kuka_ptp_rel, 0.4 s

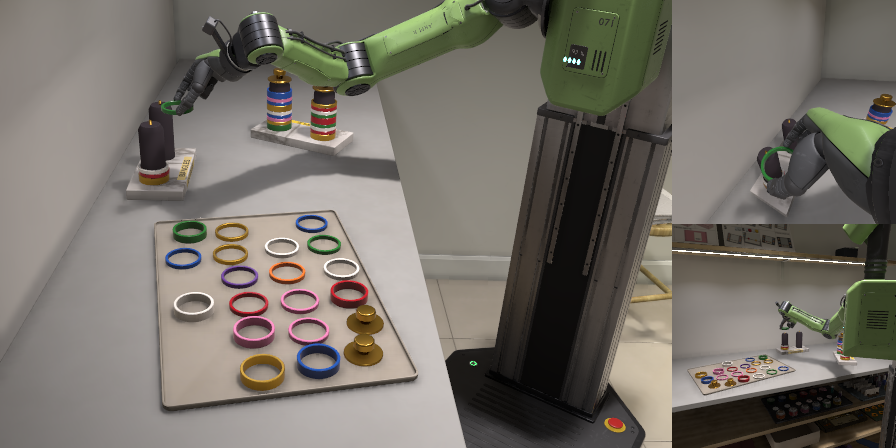R joints 24 54 92 -107 124, 478 -626 994, 48 -41 -78, -65 -76 0, 36, tips 15 11 124, 15 81 125, 6 44 71, -10 40 63. Torso joints 657. Base. Camera 1400 349 1450, -74 -49 -47, -57 82 5

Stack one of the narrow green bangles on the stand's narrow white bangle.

PTP_REL {A1 0.75, A2 -0.19, A3 -2.55, A4 2.34, A5 -0.70}
GRIP(33.1)
SET_base({forward -0.1, left 0.0, turn_left 0.05})
